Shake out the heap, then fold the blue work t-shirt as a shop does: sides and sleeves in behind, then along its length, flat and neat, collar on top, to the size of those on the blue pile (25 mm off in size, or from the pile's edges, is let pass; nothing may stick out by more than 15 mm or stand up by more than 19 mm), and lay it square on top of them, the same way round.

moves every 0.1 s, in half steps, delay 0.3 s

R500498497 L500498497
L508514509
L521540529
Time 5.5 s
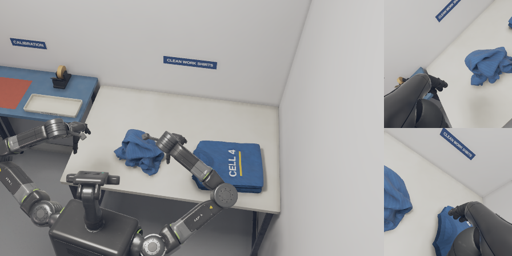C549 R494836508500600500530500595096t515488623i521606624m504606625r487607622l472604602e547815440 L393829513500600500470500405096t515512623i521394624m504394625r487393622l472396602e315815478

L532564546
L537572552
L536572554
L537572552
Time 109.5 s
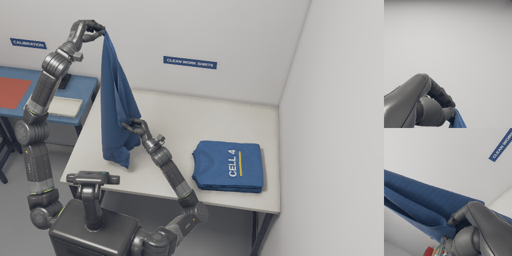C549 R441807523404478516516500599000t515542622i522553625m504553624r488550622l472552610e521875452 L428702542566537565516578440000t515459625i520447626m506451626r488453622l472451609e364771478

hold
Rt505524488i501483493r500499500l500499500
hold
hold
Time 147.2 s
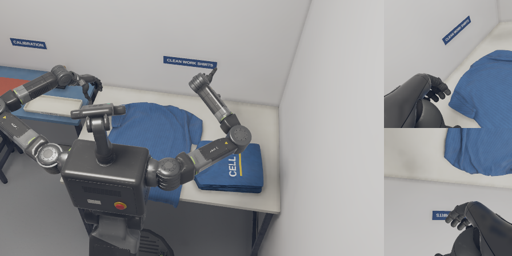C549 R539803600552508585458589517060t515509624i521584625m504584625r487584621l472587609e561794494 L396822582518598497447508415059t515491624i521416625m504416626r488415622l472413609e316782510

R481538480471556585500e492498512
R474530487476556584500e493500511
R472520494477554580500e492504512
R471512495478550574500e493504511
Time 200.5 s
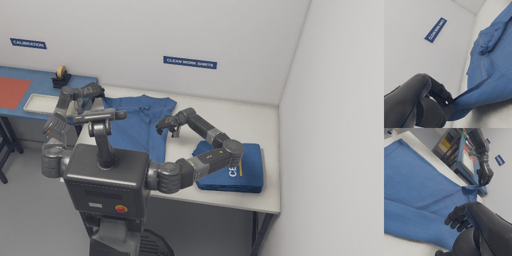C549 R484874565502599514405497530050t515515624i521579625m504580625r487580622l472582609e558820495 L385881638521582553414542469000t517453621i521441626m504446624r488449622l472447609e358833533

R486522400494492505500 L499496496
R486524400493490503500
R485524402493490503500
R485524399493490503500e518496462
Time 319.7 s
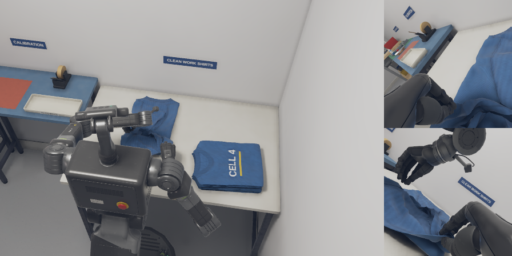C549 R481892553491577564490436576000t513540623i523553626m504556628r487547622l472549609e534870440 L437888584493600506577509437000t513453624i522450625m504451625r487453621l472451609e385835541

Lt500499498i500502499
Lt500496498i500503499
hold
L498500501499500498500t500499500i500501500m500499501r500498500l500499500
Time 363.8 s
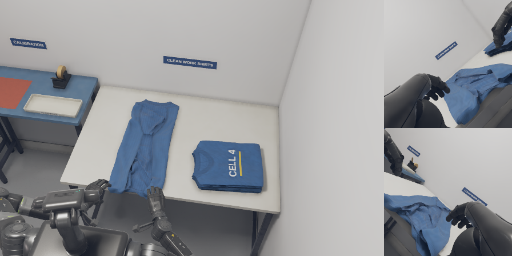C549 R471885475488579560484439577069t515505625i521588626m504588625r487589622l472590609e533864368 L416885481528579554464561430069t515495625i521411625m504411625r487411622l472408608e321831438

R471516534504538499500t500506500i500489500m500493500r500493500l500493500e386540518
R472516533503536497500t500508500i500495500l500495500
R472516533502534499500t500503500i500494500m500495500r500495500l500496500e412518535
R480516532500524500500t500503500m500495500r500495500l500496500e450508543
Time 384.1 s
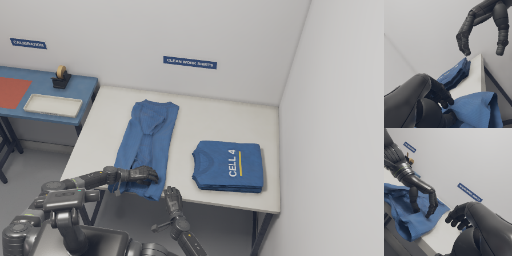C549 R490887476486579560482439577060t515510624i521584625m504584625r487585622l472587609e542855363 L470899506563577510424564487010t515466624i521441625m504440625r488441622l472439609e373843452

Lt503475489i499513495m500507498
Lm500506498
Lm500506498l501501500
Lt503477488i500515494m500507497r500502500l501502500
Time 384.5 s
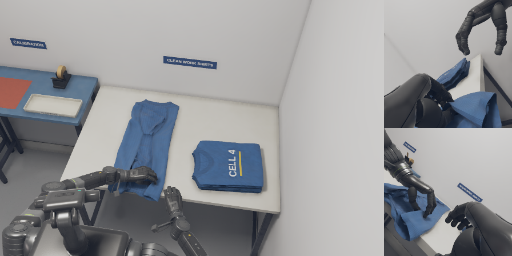C549 R490887476486579560482439577060t515510624i521584625m504584625r487585622l472587609e542855363 L469899506563577510424564488000t516458622i521444624m504443624r488445622l472443609e373843452

Li500516494
Lt504477488
Lt504479490
Ll500501500
hold
Lt504478489i499516493m501507497r500501500
hold
L493494498499502498500
L485486497499506498500
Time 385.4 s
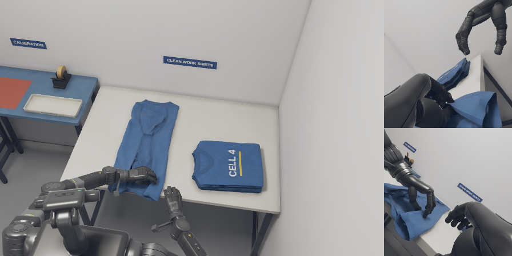C549 R490887476486579560482439577060t515510624i521584625m504584625r487585622l472587609e542855363 L469899506563577510424564488000t515455621i522443625m503444624r488448622l473446609e373843452

L477480498500508500500
L475478497500508500500
L475484497500508500500
L475492497
L475498497500506500500
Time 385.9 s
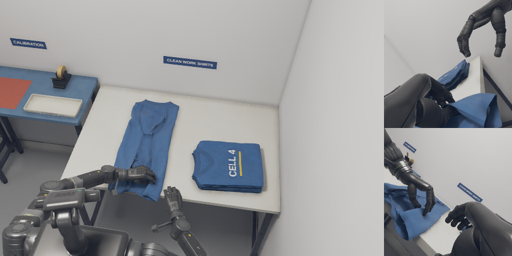C549 R490887476486579560482439577060t515510624i521584625m504584625r487585622l472587609e542855363 L467897506564576508424564490000t515454621i523443625m504444624r488449622l473446609e371842453

L473502496
L472502497500504500500
L472504497500504500500
L473504499
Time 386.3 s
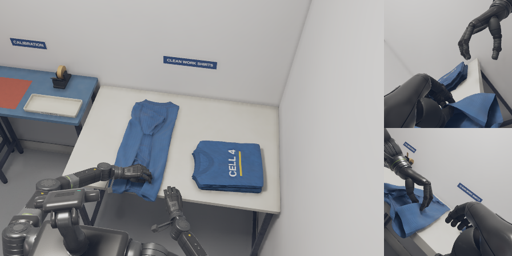C549 R490887476486579560482439577060t515510624i521584625m504584625r487585622l472587609e542855363 L463896505564577505424564493000t515454621i523443625m504444624r488449622l473446609e367840454

L475504497500504500500
L479502496
hold
L494498499
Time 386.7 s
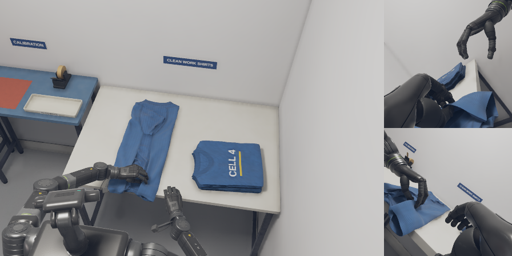C549 R490887476486579560482439577060t515510624i521584625m504584625r487585622l472587609e542855363 L458897505564577504424564495000t515454621i523444625m504444624r488449622l473446609e365840453

hold
hold
hold
L502502496500500497500
L506508495501498494500
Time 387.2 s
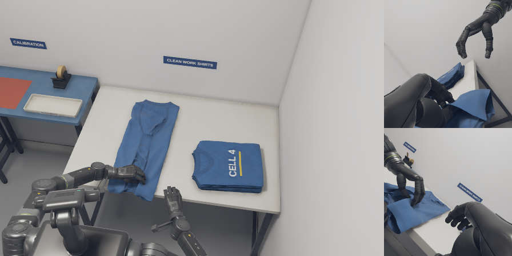C549 R490887476486579560482439577060t515510624i521584625m504584625r487585622l472587609e542855363 L456897505564577503423564496000t515454621i523444625m504444624r488449622l473446609e364840453

L508512494501496494500
L507510497501494494500
L505504496t503485493i498512495m501505498r499499500l500499500
L505498496t501500500i498504499m500501500r499495500l499495500
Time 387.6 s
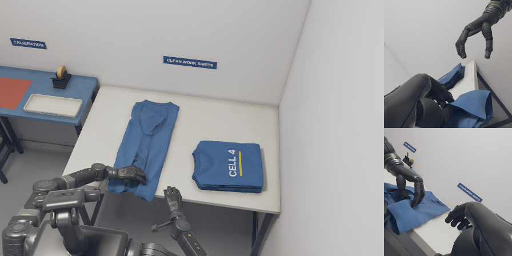C549 R490887476486579560482439577060t515510624i521584625m504584625r487585622l472587609e542855363 L457898505566575504425566495000t515454621i523444625m504444624r488449622l473446609e364842453

L502494499t500509503i498498500m500497501r500492500l500494500
L503496500t500512503i499497500m500496501l500493500
L501496502t500513502i500495500m500494500r500494500l500494500
L502494499t500506501i500497500m500498500r500498500l500497500
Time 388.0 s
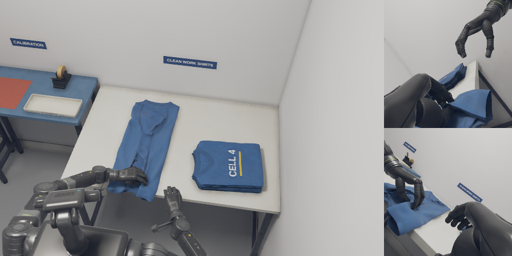C549 R490887476486579560482439577060t515510624i521584625m504584625r487585622l472587609e542855363 L458899504567574505426567494000t515455622i522443625m504444624r487447622l473445609e365844451

L502494499t500505500i500496500m500496500r500496500l500496500
L499494498501500502500t500502500l500497500
L490492500499500506500t500503500i500497500m500496500r500496500l500496500
L479490499500500510500i500498500r500497500
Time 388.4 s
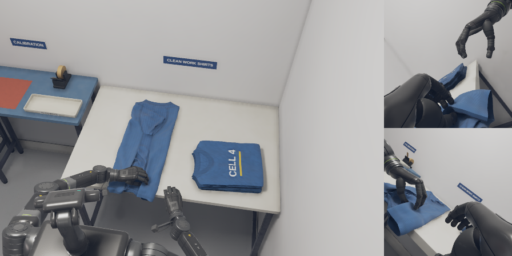C549 R490887476486579560482439577060t515510624i521584625m504584625r487585622l472587609e542855363 L459899504567574505426567494014t515468625i521439625m504439625r487439622l473437609e366843452

L472488500499500514500t500503500i500497500m500498500r500497500l500497500
L470490498498500517500m500498500
L472480500497494518500t500504500i500496500m500496500r500496500l500496500
L475472497498488520500t500502500i500498500m500498500r500498500
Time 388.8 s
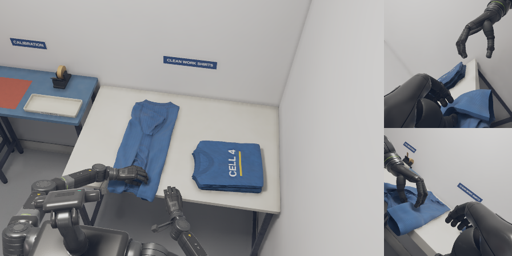C549 R490887476486579560482439577060t515510624i521584625m504584625r487585622l472587609e542855363 L456898504564577505423564494020t515471625i521436625m504435625r488435622l473433609e363841453

L477464498498484520500t500505500i500495500m500495500r500495500l500495500
L477464498496482521500t500502500i500498500m500498500r500498500l500498500
L477464498496482521500t500506500i500494500m500494500r500494500l500495500
L475466497496482521500t500502500i500498500m500498500r500498500l500498500
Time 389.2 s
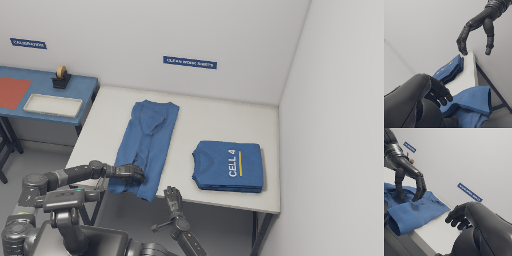C549 R490887476486579560482439577060t515510624i521584625m504584625r487585622l472587609e542855363 L451894505553584507416554489027t515474624i521432625m504432625r488431622l473429609e355834455

L463472496495476517500t500507500i500493500m500493500r500493500l500493500
L447478494494470515500t501502500i500498500m500498500r500498500l500498500
L435484493493466513500t501507500i500493500m500494500r500493500l500494500
L432482493494466512500t500502500i500499500m500499500r500498500l500499500
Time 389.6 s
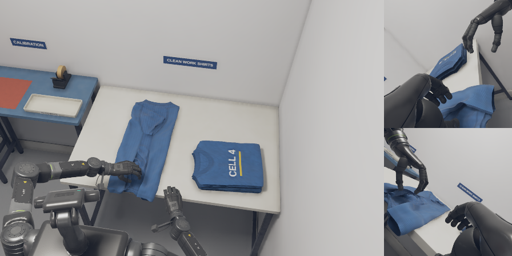C549 R490887476486579560482439577060t515510624i521584625m504584625r487585622l472587609e542855363 L446888504540591510412542477037t514479624i521427625m504427625r487426622l473425609e349820459

L435484493494466512500t500507500i500494500m500494500r500494500l500495500
L438484494494466512500t500502500i500499500m500498500r500499500l500498500
L450492492498466504500t500507500i500493500m500493500r500494500l500493500
L460502489505468496500t500502500i500498500m500498500r500498500l500497500
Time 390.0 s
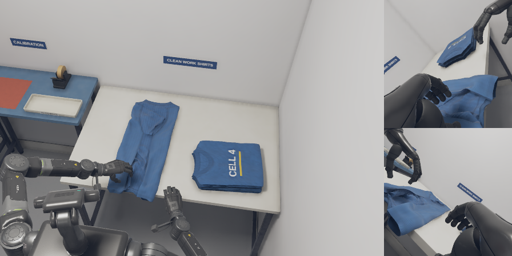C549 R490887476486579560482439577060t515510624i521584625m504584625r487585622l472587609e542855363 L436886504531594514415534459047t515484625i521422625m504422625r487421622l472419609e342807459

L467510485509468492500t500507500i500493500m500494500r500493500l500494499e458540477
L470508486509470492500t500502500i500498500m500498500r500498500l500499500
L471508487509470492500t500507500i500493500m500493500r500493500l501497500
L471508487510468490500t500502500i500498500m500498500r500498500l500498500
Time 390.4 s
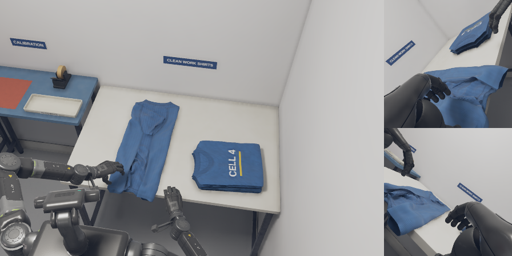C549 R490887476486579560482439577060t515510624i521584625m504584625r487585622l472587609e542855363 L425885502524595521427532439058t515490625i521417625m504416625r487416622l472414609e335802456

L471508487511468491500t500507500i500493500m500493500r500493500l500494498
L474508487509470492500t500511500i500490500m500490500r500490500l500490496
L481504492506482495500t500513500i500489500m500488500r500488500l500490495
L492502496i500493500
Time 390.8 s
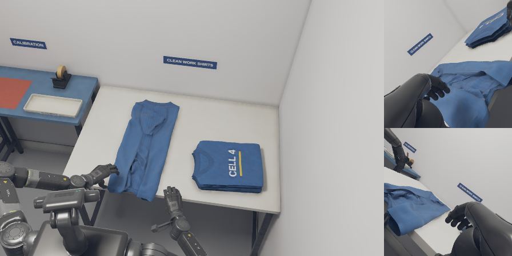C549 R490887476486579560482439577060t515510624i521584625m504584625r487585622l472587609e542855363 L419887500524592532444540428069t515495625i521411625m504411625r487410622l472409609e329810452

Li500497500
L501498502500500500500
L500498500
hold
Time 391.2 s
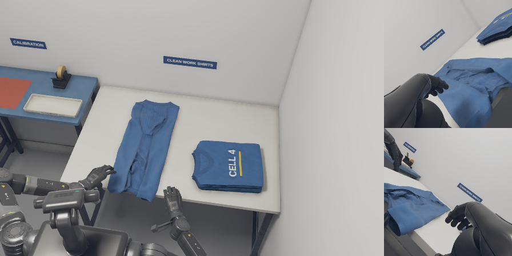C549 R490887476486579560482439577060t515510624i521584625m504584625r487585622l472587609e542855363 L416887499523590537453544424094t515508624i521399625m504399625r487398622l473402605e326816449

R488504507t500495500i500505500m500505500r500505500l500504499 L500504497502498499500m500499500
R466512522497500500500e485516535 L500512497506496498500
R449518536l500504499e473526553 L502522496509494495500i500499500r500499500l499496498
R442520542496500498500t500493500i500506500m500506500r500506500l500505498e467530558 L502524496511494494500
R442522542496500498500t500495500i500504500m500504500r500504500l500504499e459534554 L503526495511494494500t500501500m500499500
R442522539t500491500i500509500m500508500r500509500l500507497e458532552 L503522495511496494500
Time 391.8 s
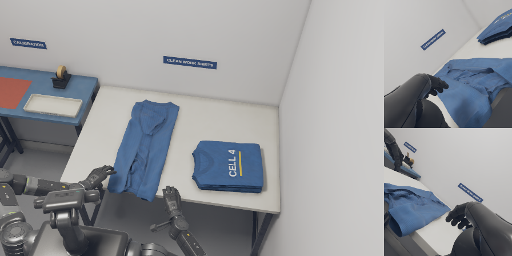C549 R488888477486579560482439577067t515506624i521588625m504588625r487588622l472590609e541856365 L417888499523589539454545423095t515508624i521398625m504398625r487398622l473402605e326818449

R442522539497500500500t500497500i500503500m500503500r500503500l500502499e456530551 L503522495511494494500r500499500
R442520539496500501500t501493500i500507500m500507500r500507500l500505498e452526549 L503522495511494494500
R454520532t501494499i500505500m500507500r500507500l499506497e456522538 L503524495509496495500
R475524517497500500500l499506497 L500526497
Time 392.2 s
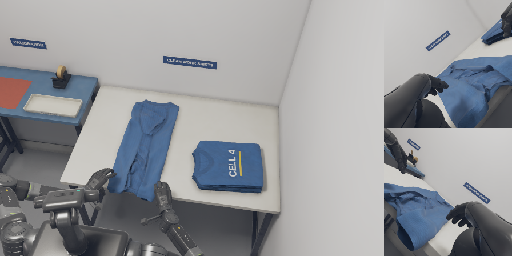C549 R477893486487581558482441579080t514499624i521594625m504594625r487595622l472596607e534862376 L417893499525585546459552425096t515509624i521397625m504397625r487397622l473399604e328825447

R494530502i500502500l499505498 L500528497
R500528497 L500528497
R502528496t500499500 L500526497
R500528497 L500528497e513514500
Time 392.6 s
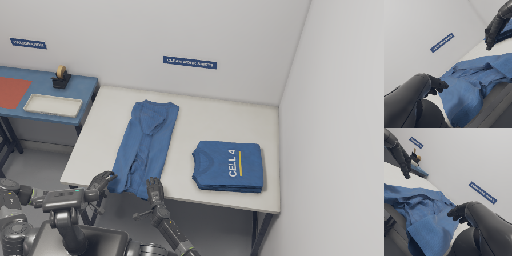C549 R468898492487582556482443580095t515492624i521602625m504602625r487603622l472599605e526867383 L418898498526582551463557427096t515509624i521397625m504397625r487396622l472399604e329831446

R500530497 L500528497e514514501
R499528498 L500530497e514514501
R502528499 L499530498
R502526499 L500528497
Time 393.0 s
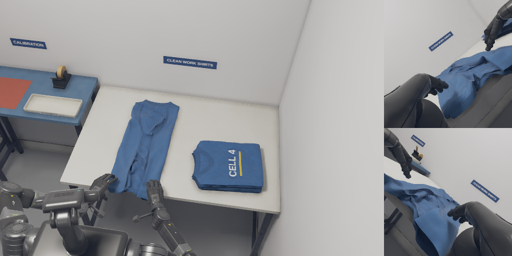C549 R468903492487582555482443580096t515490624i521603625m504603625r487604622l472602603e523869381 L418902498526582551463558427096t515509624i521397625m504397625r487396622l472399604e331834445

R498522494506500501500 L501524494504498499500
R496516488513502503500 L501518486509498495500
R492510481518502503500 L499510480515498493500
R494508477519504505500 L500508477517498492500
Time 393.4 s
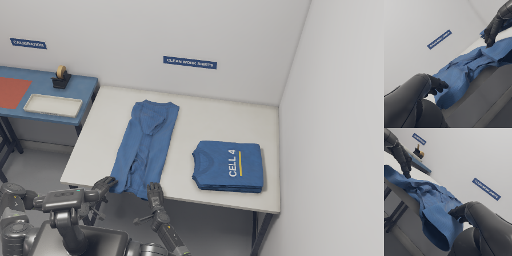C549 R468909491487582555482443580096t515490624i521603625m504603625r487604622l472602603e520871380 L417909498526582551463558427096t515509624i521397625m504397625r487396622l472399604e333837445

R495506478519502505500 L500506477519496492500
R497508477519504505500 L500508477518496491500
R498510478518502503500 L500508477518498491500
R497514477518504503500e363508461 L501510479518498491500
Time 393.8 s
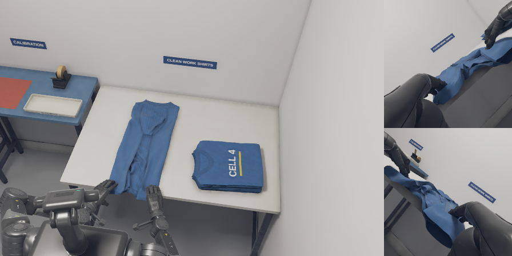C549 R467911489486576563484435574096t515490624i521603625m504604625r487604622l472602603e508877370 L418912495529577558466564432096t515509624i521397625m504397625r487396622l472399604e334842442

R498510481515502503500e393500479 L501508482515498493500
R497506487508502501500
R502502496 L500500497
Ri499500500
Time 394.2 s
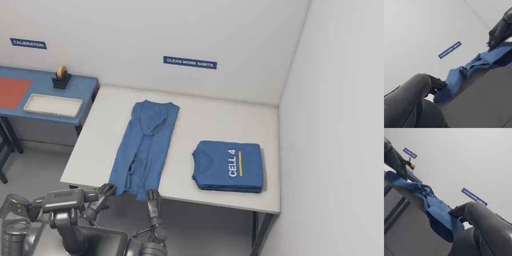C549 R466913486485568571486427567096t515490624i521603625m504604625r487604622l472602603e485881360 L418913492532568566471573438096t515509624i521397625m504397625r487396622l472399604e336848438

hold
hold
Ri500499500
L501500502
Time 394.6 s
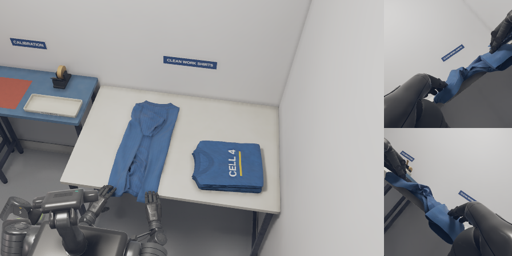C549 R466914484486564575488423563096t515490624i521603625m504604625r487604622l472602603e477880359 L417914490533564570473577442096t515509624i521397625m504397625r487396622l472399604e337850437

Rm500498500 L504500502
hold
Rm500498501
hold
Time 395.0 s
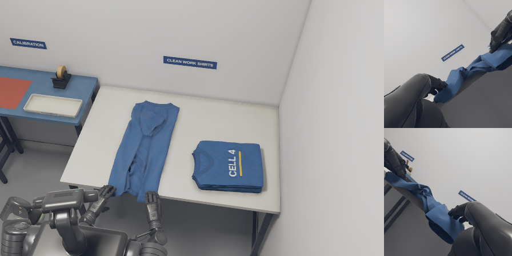C549 R466914484486564575488423563096t515490624i521603625m504604625r487604622l472602603e477880359 L418914490533564569473577442096t515509624i521397625m504397625r487396622l472399604e337850437

Ri500499501
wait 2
Lm501500500
R501496502498500501500 L504494502498500501500
R502484506494500499500 L508484504495500504500
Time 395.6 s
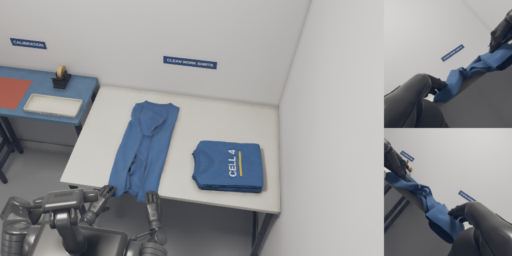C549 R466914484486564575488423563096t515490624i521604625m504604626r487604622l472602603e477880359 L418914490533564569473577442096t515509624i521397625m504397625r487396622l472399604e337850437

R503472510492500499500 L513472507493500503500
R503464513490500498500 L515466509491500505500e492474519
R503464513490500500500m500501499 L518466509491502505500m499500500
R502464512490500500500i500501500 L518466509491502505500
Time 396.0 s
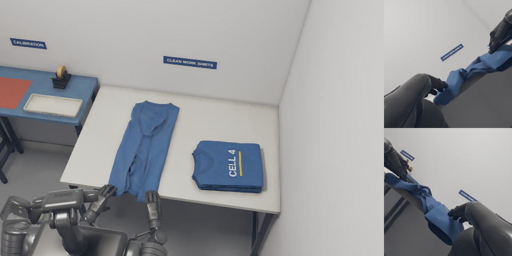C549 R466912484486566574487425565096t515490624i521603625m504603626r487604622l472602603e479880359 L419912490532566568472575440096t515509624i521397625m505397625r487396622l472399604e337849438

R503472513489500499500 L514470511488500504500
R504484520487500497500e602470562 L509480521487500506500
R505496529485500497500e582468573 L507492531487500506500
R508498535485500497500 L505498537487500506500
